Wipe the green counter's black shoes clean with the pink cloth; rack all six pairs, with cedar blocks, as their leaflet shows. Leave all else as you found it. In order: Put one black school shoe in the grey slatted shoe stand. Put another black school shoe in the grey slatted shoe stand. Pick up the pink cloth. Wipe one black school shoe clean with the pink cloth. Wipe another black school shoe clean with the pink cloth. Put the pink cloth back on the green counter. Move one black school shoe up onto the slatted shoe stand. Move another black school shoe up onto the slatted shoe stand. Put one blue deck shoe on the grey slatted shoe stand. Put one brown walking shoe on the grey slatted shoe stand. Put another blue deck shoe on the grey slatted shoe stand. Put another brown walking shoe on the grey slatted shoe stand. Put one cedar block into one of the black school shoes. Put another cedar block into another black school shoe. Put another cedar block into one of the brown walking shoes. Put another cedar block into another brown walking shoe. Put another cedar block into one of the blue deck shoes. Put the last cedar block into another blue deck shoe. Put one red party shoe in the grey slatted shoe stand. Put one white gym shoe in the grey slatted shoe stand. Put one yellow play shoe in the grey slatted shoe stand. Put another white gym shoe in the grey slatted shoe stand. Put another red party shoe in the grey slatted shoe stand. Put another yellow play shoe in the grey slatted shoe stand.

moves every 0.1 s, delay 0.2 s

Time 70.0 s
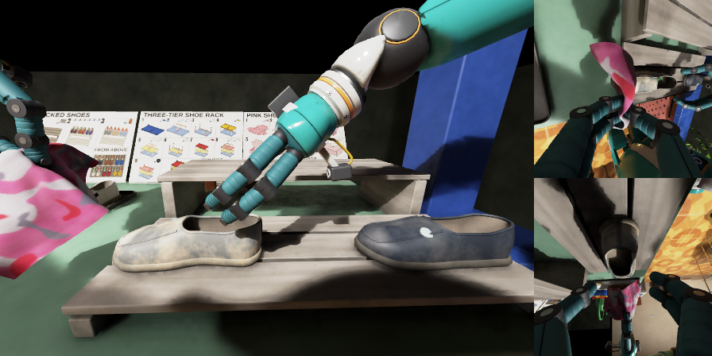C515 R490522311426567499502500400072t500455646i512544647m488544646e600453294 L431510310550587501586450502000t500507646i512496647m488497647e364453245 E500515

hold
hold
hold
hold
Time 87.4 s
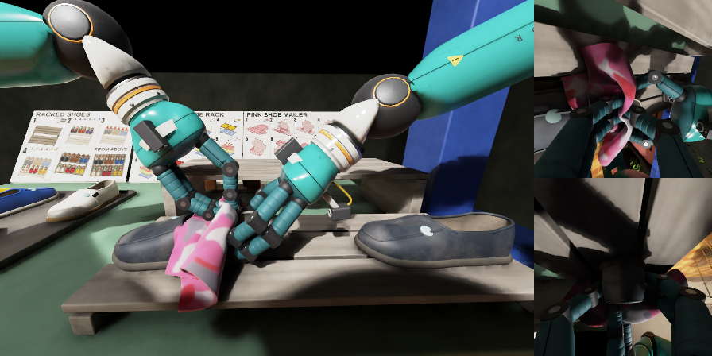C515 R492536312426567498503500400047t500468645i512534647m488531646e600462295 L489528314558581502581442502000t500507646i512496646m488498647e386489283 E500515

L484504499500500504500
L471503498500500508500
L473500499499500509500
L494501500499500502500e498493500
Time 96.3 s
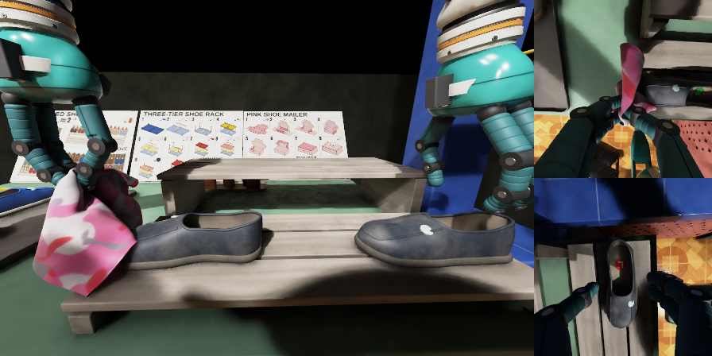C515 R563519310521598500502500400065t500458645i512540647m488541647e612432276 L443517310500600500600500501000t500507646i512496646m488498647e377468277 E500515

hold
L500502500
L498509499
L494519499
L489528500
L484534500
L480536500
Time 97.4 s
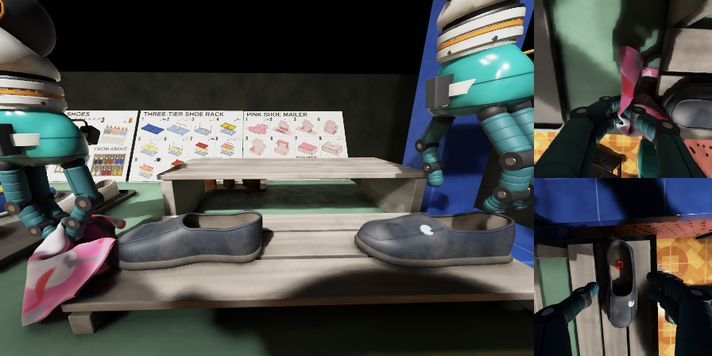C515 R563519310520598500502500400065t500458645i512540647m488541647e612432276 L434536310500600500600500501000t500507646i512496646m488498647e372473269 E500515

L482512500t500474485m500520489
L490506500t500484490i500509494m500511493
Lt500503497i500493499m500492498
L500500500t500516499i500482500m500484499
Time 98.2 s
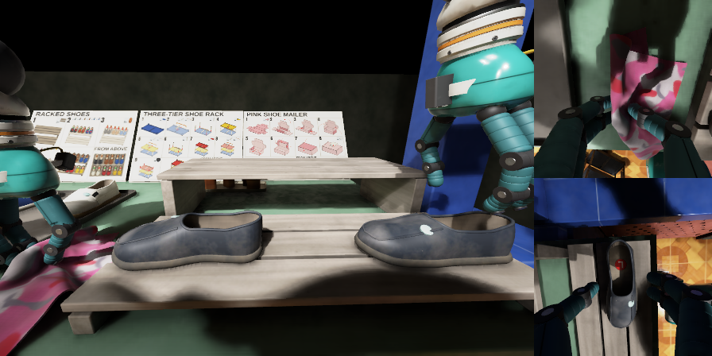C515 R563519310520598500502500400065t500458645i512540647m488541647e611432276 L424544310500600500600500501019t500519645i512482646m488485646e368472262 E500515

hold
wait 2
R500505500 L500491500
R500509500 L501481500500501500500
R500507499 L504467500500503500500
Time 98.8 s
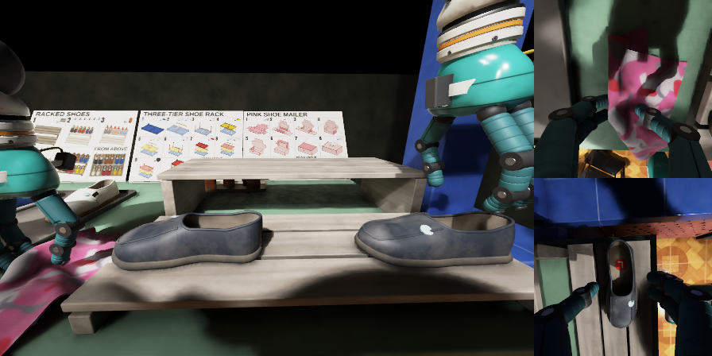C515 R563519310521598500502500400065t500458645i512540647m488541647e612432276 L424544310500600500600500501032t500525645i512476647m488476647e368472262 E500515

L509458500500507499500t500505500i500496500m500496500
R500500500 L522464501500518498500t500513500i500487500m500487500e506493512
L535477502500528497500t500516500i500484500m500484500e511504523
L545486503501535496500e516511530
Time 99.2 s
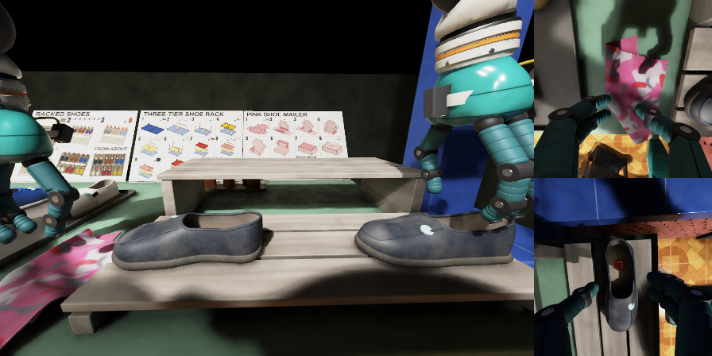C515 R563522310521598500502500400065t500458645i512540647m488541647e611433277 L426531310501600501600499496034t500526645i512475647m488475647e368467262 E500515

L550490503502539495500
L552492503504541495500
L552493503504541495500
L552491503505541494500
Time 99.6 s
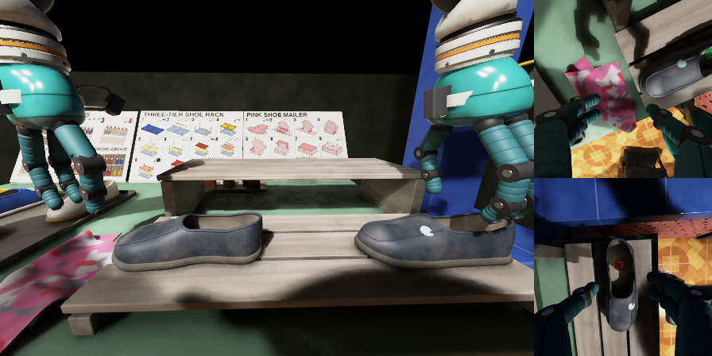C515 R563522310521598500502500400065t500458645i512540647m488541647e611433277 L444524311507600500586494449064t500541645i512460647m488460647e375471274 E500515

L551492503506541494500
L549495502506538495500
L543498502506533496500
L530503502505523497500
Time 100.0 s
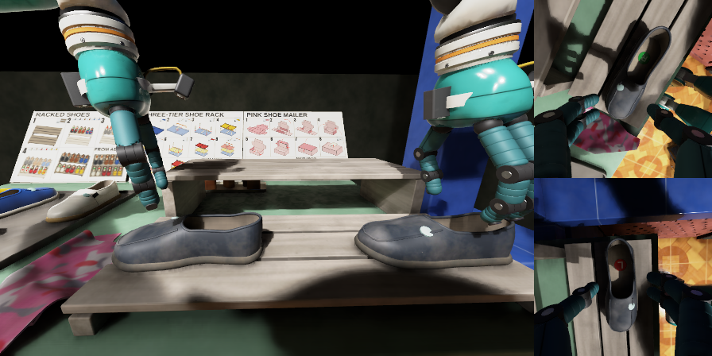C515 R563522310521598500502500400065t500458645i512540647m488541647e611433277 L467520312516599501539494408065t500542645i512459647m488460647e388477288 E500515

L516507501503513498500
L506506500
hold
hold
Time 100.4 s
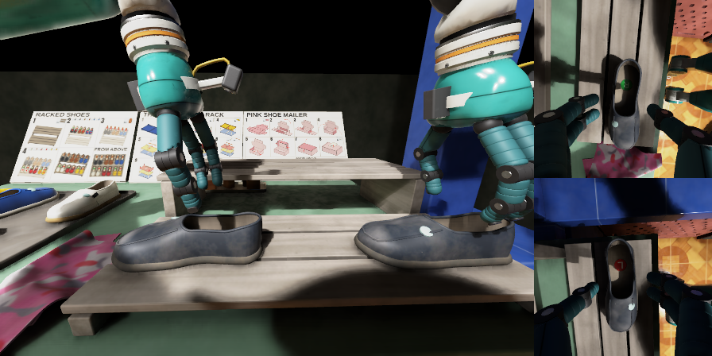C515 R563522310521598500502500400065t500458645i512540647m488541647e611433277 L481521312520598500503500400065t500542645i512459647m488460647e398481295 E500515

hold
hold
R500507501500501500500 L500507499
R499514502 L500514498500499500500
R499520502500501500500 L500520497
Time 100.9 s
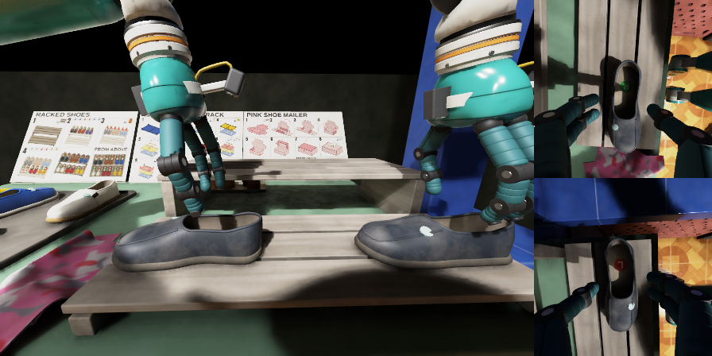C515 R563522310520598500502500400065t500458645i512540647m488541647e611434277 L481522312521598501503500400065t500542645i512459647m488460647e398481295 E500515

R499522501500502500500t500504500i500496500m500496500 L500522498t500496500i500504500m500504500
R500520500t500505500i500495500m500495500 L500520499500499500500t500495500i500505500m500505500
R500515500t500505500i500495500m500495500 L500515500t500495500i500505500m500505500
R500508500t500505500i500495500m500495500 L500508500t500495500i500505500m500505500
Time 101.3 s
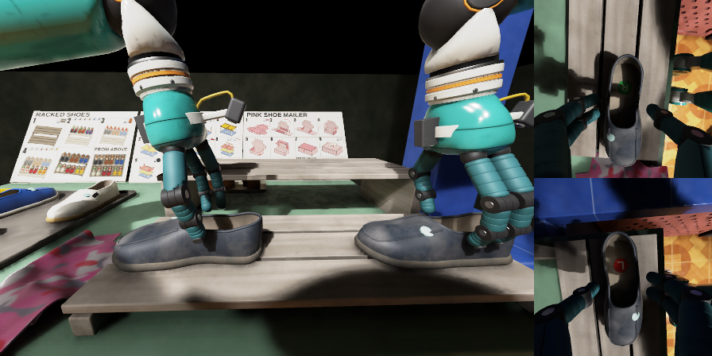C515 R562531310521598500499500400062t500460645i512539647m488539647e610437281 L481531311521598501504500400062t500540645i512461647m488461647e397485294 E500515

Rt500505500i500495500m500495500 Lt500495500i500505500m500505500
Rt500500501i500495500m500495500 Lt500495500i500505500m500505500
Rt500499500i500495500m500501500 Lt500501500i500505500m500501500
Rt500505499i500497499m500497499 Li500505500
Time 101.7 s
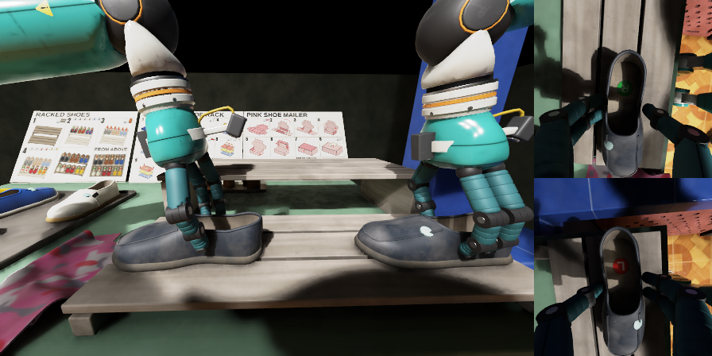C515 R562534310520598500499500400053t500464645i512533647m488535647e609439282 L481534311521598501504500400052t500535645i512467647m488466647e397488293 E500515

Rt500516497i500491498m500490498 Lt500490499i500506499m500508499
R500499500t500525493i500484496m500482496 L499499500t500479495i500512497m500515497
R500491500t500527492i500481495m500480495 L499492500t500472492i500517495m500520495
R500479500i500480495m500479495 L500482500i500518495
R498463502500499500500e502483488 L499465500500498500500t500474492i500520495m500522495e500478505
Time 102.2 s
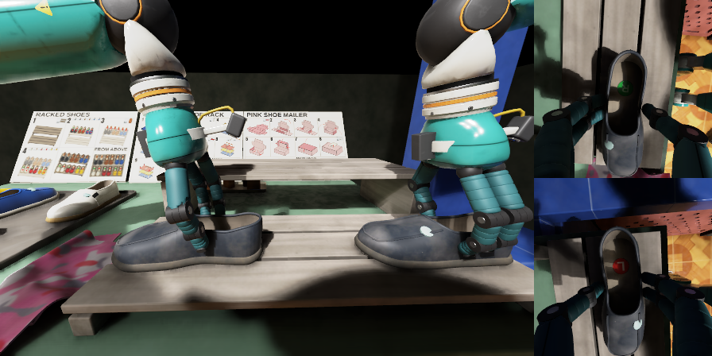C515 R562534310520598500499500400050t500466645i512532647m488533646e609439282 L481534311521598501504500400049t500534646i512469647m488467647e397488293 E500515

R494451504500496500500e500479487 L496453501500494500500
R482455513500490501500e491483497 L488457504499485502500
R469468522499483502500e479488511 L480467508498476503500
R458480531498476502500e468493522 L474476512498468503500
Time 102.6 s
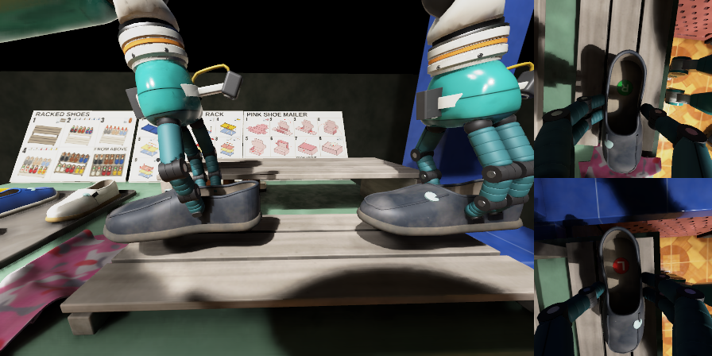C515 R561519311521598500502500400049t500466645i512531646m488533646e610432277 L480520311521598502509500400047t500533645i512470646m488468647e397479294 E500515

R451485536499472503500e462497526 L470479514499462502500
R448489537499470503500e459501526 L469483513500460502500
R448488537500470503500 L469482513501460502500
R448488538501469502500 L469482513501460501500
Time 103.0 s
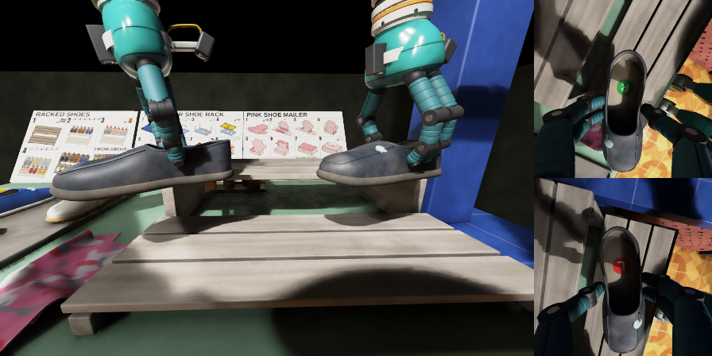C515 R544509324517599504534498406049t500466645i512531646m488533646e598429285 L469508316515599507552499414047t500533645i512470646m488468647e392471291 E500515

R448488538501469502500 L469482513502460500500
R447489538502470501500 L470483512503461499500
R448489538503470501500 L473484511503465498500
R448489538503470501500e448512511 L480488508502474499500
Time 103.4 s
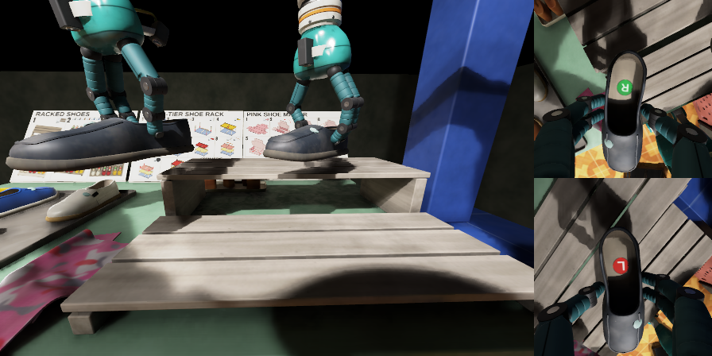C515 R521504340511599510572499431049t500466645i512531646m488533646e579432296 L456501322506599515591501459047t500533645i512470646m488468647e386464286 E500515

R450488537503470500500 L487492505502484500500
R455489533503474500500 L494496503501492500500
R462492529504478500500
R468493525504481499500
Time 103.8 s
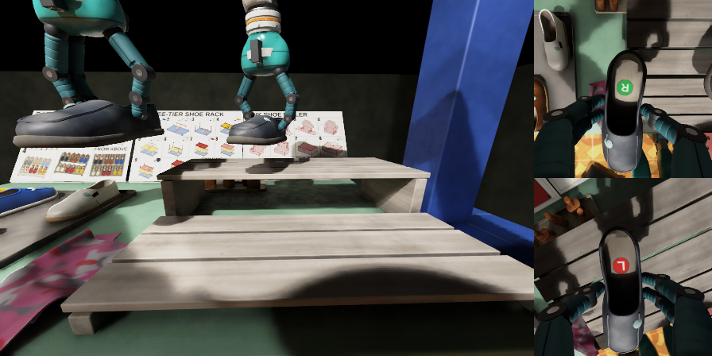C515 R499499356504599515595500470049t500466645i512531646m488533646e555438301 L446496326500598521600500498047t500533645i512470646m488468647e383461282 E500515

R475493520503485499500
R482495514502490499500 L500500499
R492497508502495500500
hold
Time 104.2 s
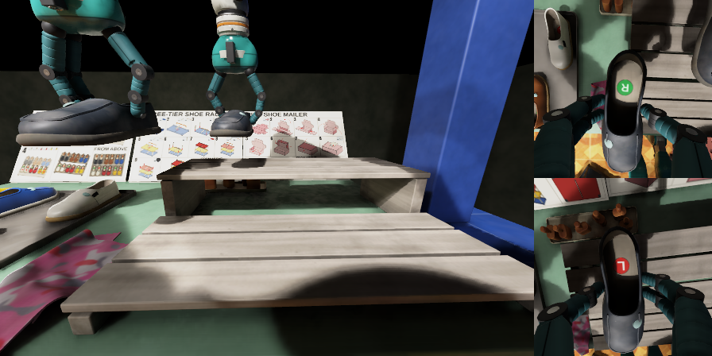C515 R484496367500598519600500498049t500466645i512531646m488533646e534446300 L446495327500598521600500500047t500533645i512470646m488468647e383461282 E500515

hold
hold
hold
R502506502499500501500
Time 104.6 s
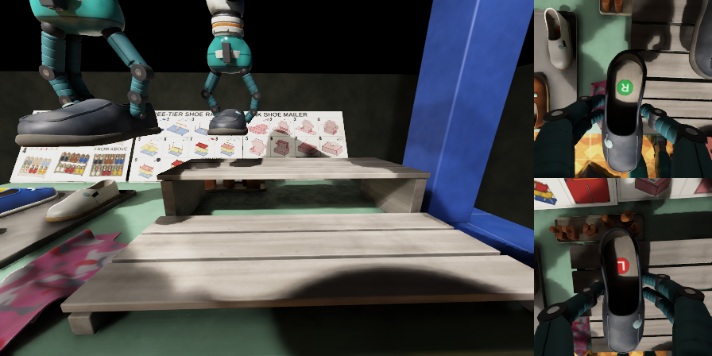C515 R482495369500598520600500502049t500466645i512531646m488533646e528448298 L446495327500598521600500500047t500533645i512470646m488468647e383461282 E500515

R504514504498500503500
R504525503
R501532501
R500530500
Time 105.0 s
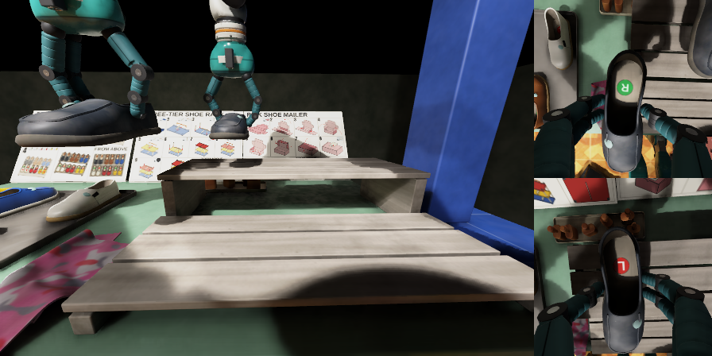C515 R483499370498598519600502502049t500466645i512531646m488533646e530449299 L446495327500598521600500500047t500533645i512470646m488468647e383461282 E500515

R500522500
R500516500
R500514500t500520495i500485497m500484497
R500508499t500507499i500495499m500495499
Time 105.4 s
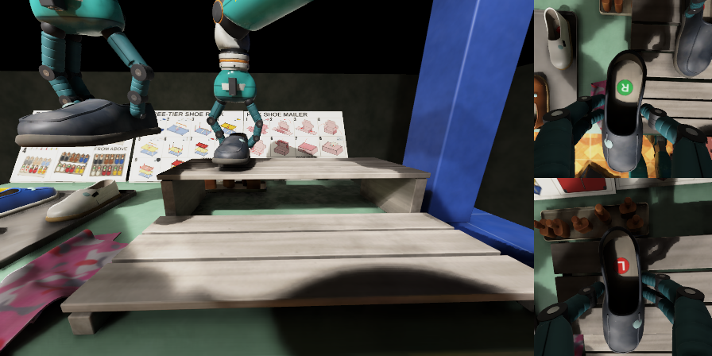C515 R483511370497598519600503502049t500466645i512531646m488533646e534454302 L446495327500598521600500500047t500533645i512470646m488468647e383461282 E500515

R500502499t500499500i500501500m500501500
Rt500498500i500502500m500502500
Rt500498500i500504500m500503500
Rt500497500i500504500m500504500
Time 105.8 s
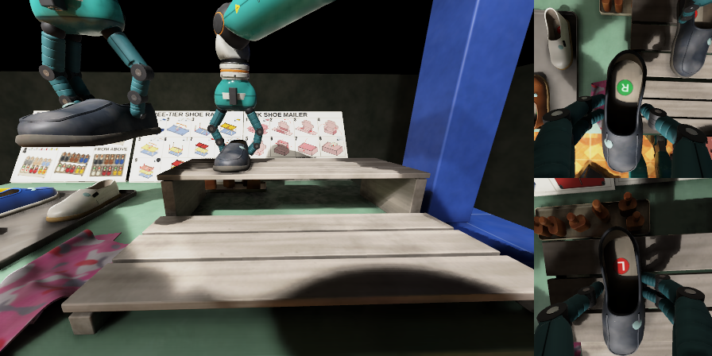C515 R483514370497598519600502502051t500464645i512532646m488534646e534455302 L446495327500598521600500500047t500533645i512470646m488468647e383461282 E500515

Rt500497500i500506500m500504500
Rt500497500i500504500
Rt500499500
hold
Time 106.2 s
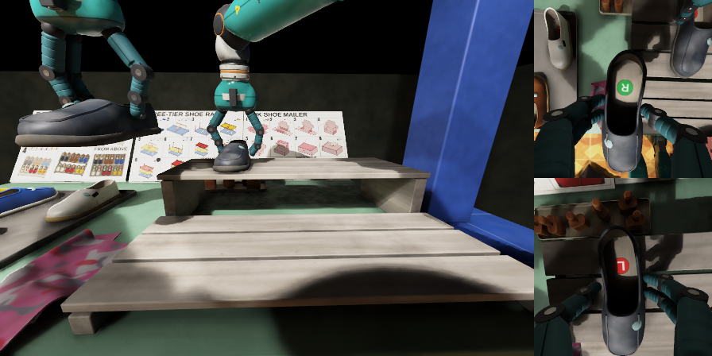C515 R483514370497598519600503502059t500461645i512536646m488538646e534456302 L446495327500598521600500500047t500533645i512470646m488468647e383461282 E500515

hold
R500491500 L509499503
R501481500500501500500 L520499506
R504468499500504500500 L535500511e526495524
R510462498499509500500t500499500i500502500m500501500 L545500514e535489528
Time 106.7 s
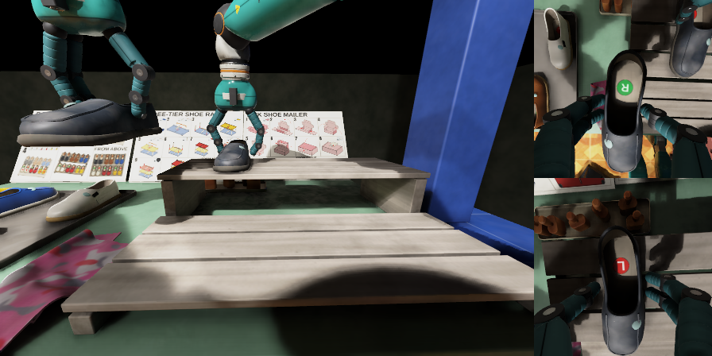C515 R483513370497598519600503502062t500460645i512538646m488539646e534455302 L448495327500598521600500500047t500533645i512470646m488468647e384461284 E500515

R520469495498518500500 L540499512e531492523
R530484492498527499500 L527499508
R537495490498534498500 L513500504
R540497490499538498500
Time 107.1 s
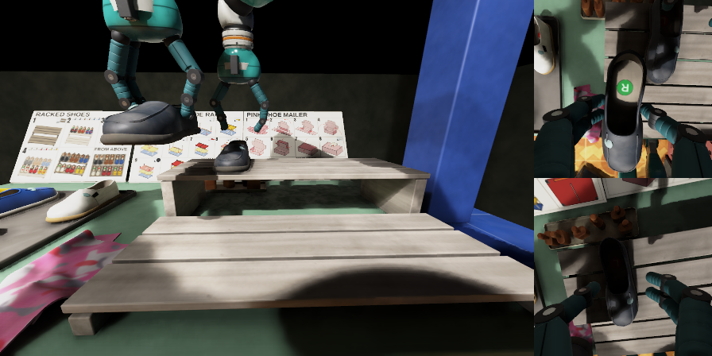C515 R488499369499598518599503487063t500459645i512540646m488539646e536447301 L464496332499598521600501500047t500533645i512470646m488468647e397459294 E500515

R541499490500539498500
R538499490501536498500
R529500493501527498500e518489497
R518499496501517498500
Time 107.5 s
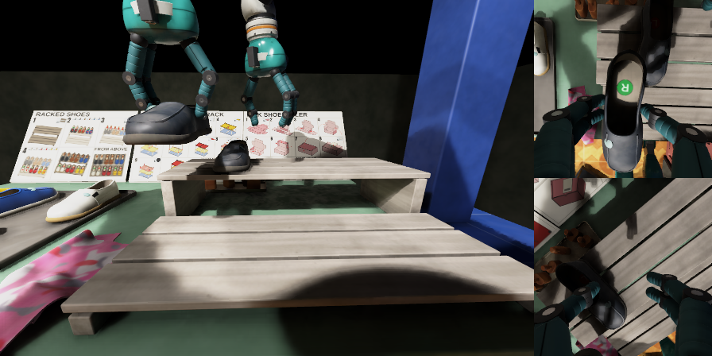C515 R505498365511598515578500438064t500459645i512540646m488540646e551441302 L467496333500598521600500500047t500533645i512470646m488468647e400459296 E500515

R507500498500508499500
R502500499
hold
R500500500500500500500
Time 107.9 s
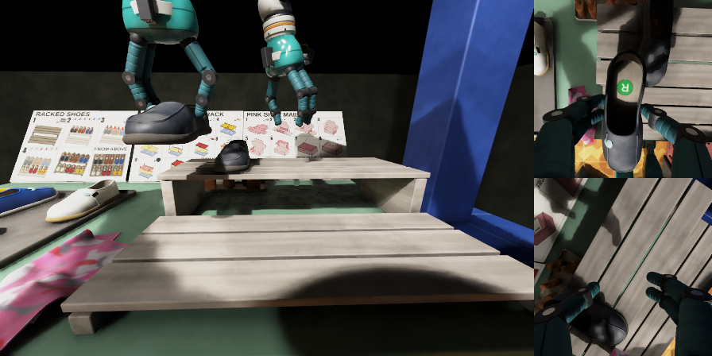C515 R514497363517598512558500418064t500459645i512540646m488540646e556437301 L467495333500598521600500500047t500533645i512470646m488468647e400459296 E500515

hold
B501503504
B502508510
B503513517
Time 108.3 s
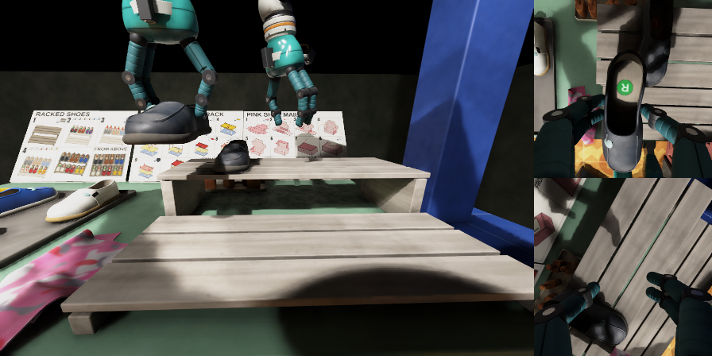C515 R514497363517598512558500418064t500459645i512540646m488540646e556437301 L467495333500598521600500500047t500533645i512470646m488468647e400459296 E500515

B504518523
B505523529
B506528534
B506531539
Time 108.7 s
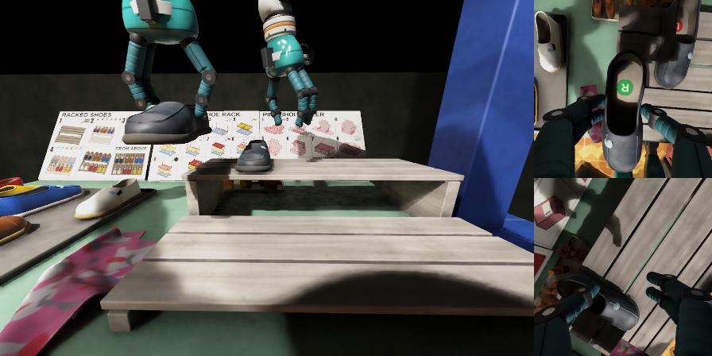C515 R514497363517598512558500418064t500459645i512540646m488540646e558438300 L467495333500598521600500500047t500533645i512470646m488468647e402459297 E500515

B507534543
B507536545
B507537546
B507536546
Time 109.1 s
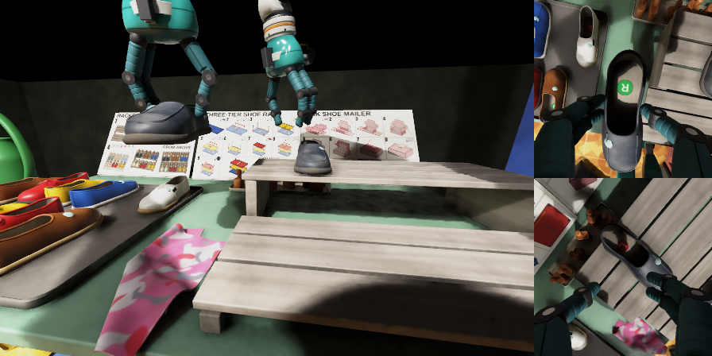C515 R514497363517598512558500418064t500459645i512540646m488540646e559438300 L467495333500598521600500500047t500533645i512470646m488468647e403459297 E500515

B507535546
Li500519495m500522493 B507534544
B507532540
B506529536
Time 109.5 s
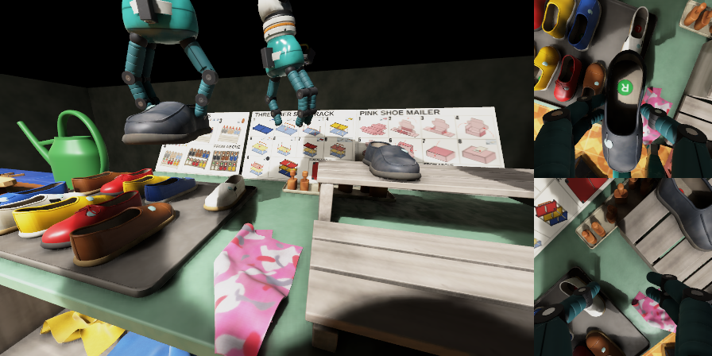C515 R514497363517598512558500418064t500459645i512540646m488540646e559438300 L467495333500598521600500500047t500533645i512470646m488468647e403459297 E500515

B505525531
B504520526
B504515520
B503510513
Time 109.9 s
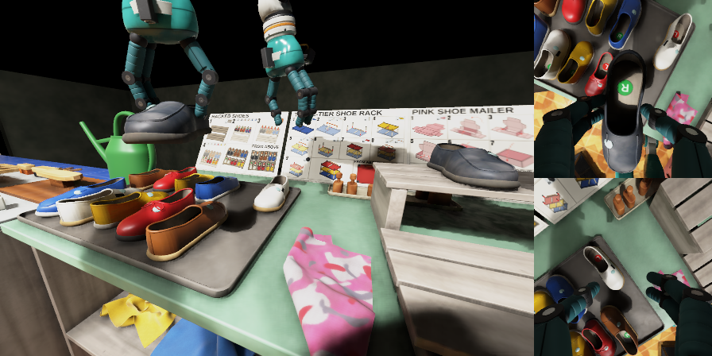C515 R514497363517598512558500418064t500459645i512540646m488540646e558438300 L467495333500598521600500500047t500533645i512470646m488468647e402459296 E500515

B501505506
B502503505
B506507511
B511514521
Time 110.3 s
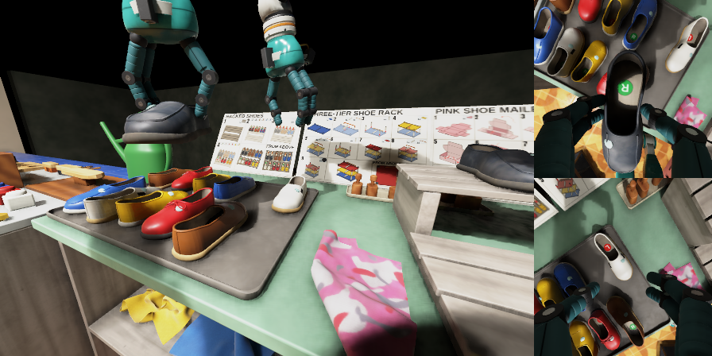C515 R514497363517598512558500418064t500459645i512540646m488540646e556437301 L467496333500598521600500500047t500533645i512470646m488468647e400459296 E500515

L497501502 B515521530
B519526538
B522530544
B525533550
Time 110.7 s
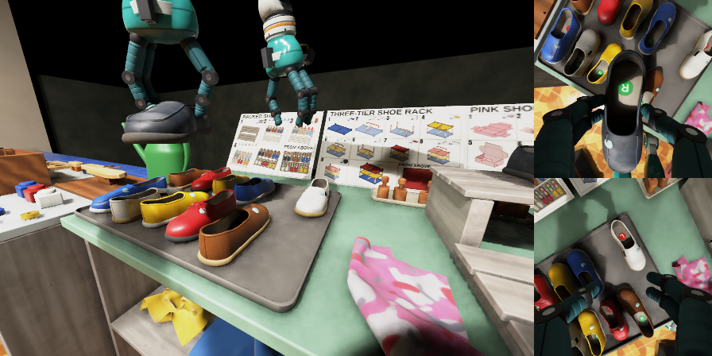C515 R514497363517598512558500418064t500459645i512540646m488540646e559437299 L467495333500598521600500500047t500533645i512470646m488468647e402459296 E500515

B526536553
B526536554
B526536553
B525534550
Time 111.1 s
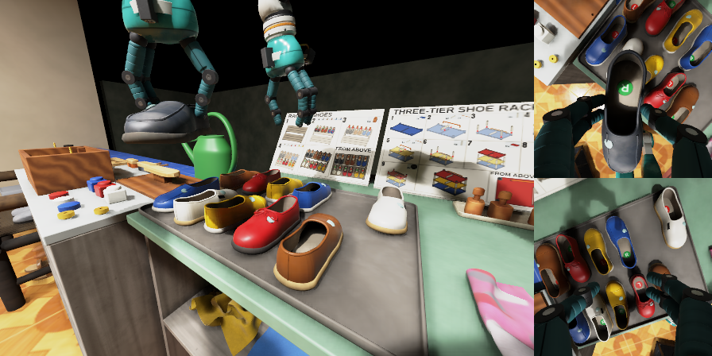C515 R514497363517598512558500418064t500459645i512540646m488540646e560437298 L467495333500598521600500500047t500533645i512470646m488468647e403458296 E500515

B523531546
B520527541
B516522533
B512516525
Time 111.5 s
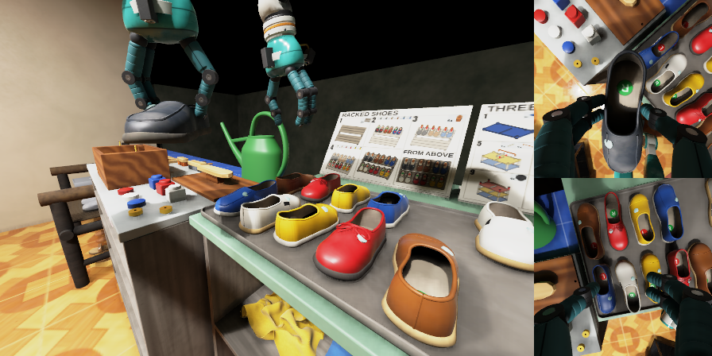C515 R514497363517598512558500418064t500459645i512540646m488540646e559437299 L467495333500598521600500500047t500533645i512470646m488468647e403458296 E500515

B508510516
hold
hold
hold
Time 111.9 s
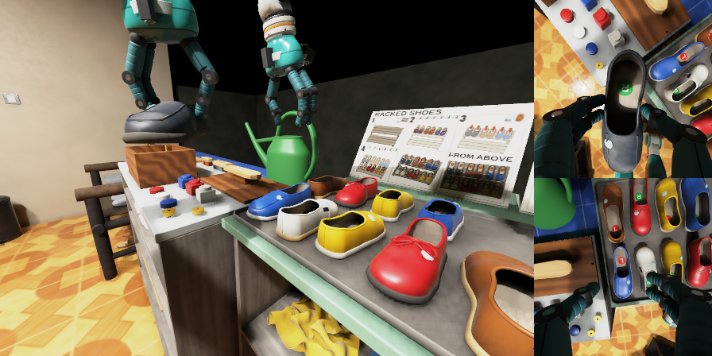C515 R514497363517598512558500418064t500459645i512540646m488540646e557437301 L467495333500598521600500500047t500533645i512470646m488468647e400459296 E500515

hold
R499500500
hold
hold
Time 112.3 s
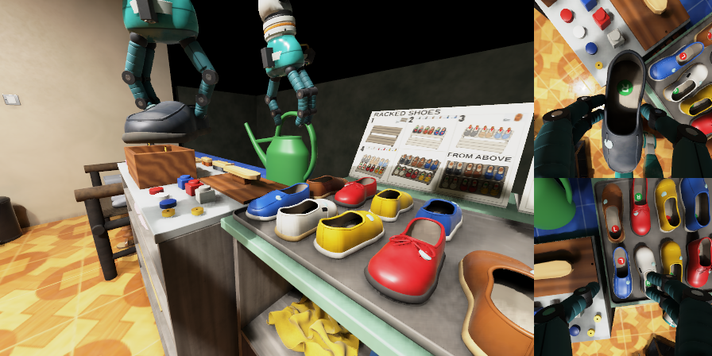C515 R514497363517598512558500418064t500459645i512540646m488540646e556437301 L467495333500598521600500500047t500533645i512470646m488468647e400459296 E500515

hold
R500508500 L503499502
R500519501 L505499503
R501535502 L504499503500501500500
R502548503
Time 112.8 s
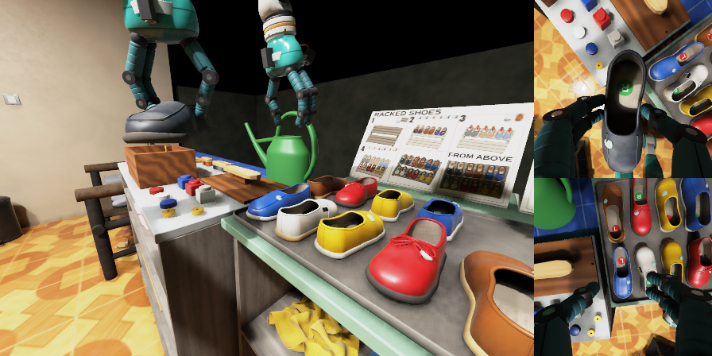C515 R514498362517598512558500418064t500459645i512540646m488540646e556438301 L467495333500598521600500500047t500533645i512470646m488468647e400459296 E500515

R502554502
R501552502500501500500
R501540502
R501525501
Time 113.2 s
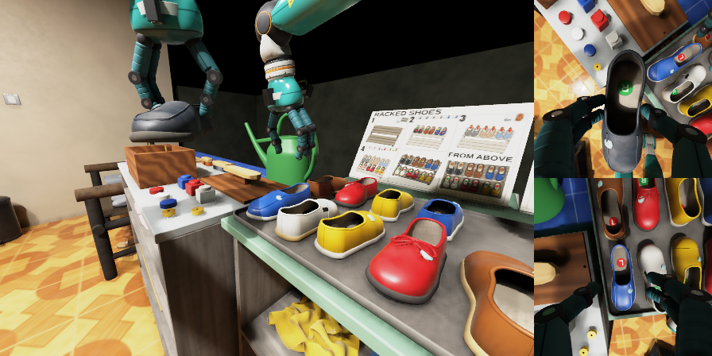C515 R514517363517598512558500418064t500459645i512540646m488540646e557447304 L468495334500598521600500499047t500533645i512470646m488468647e401458297 E500515

R501511501
hold
hold
hold
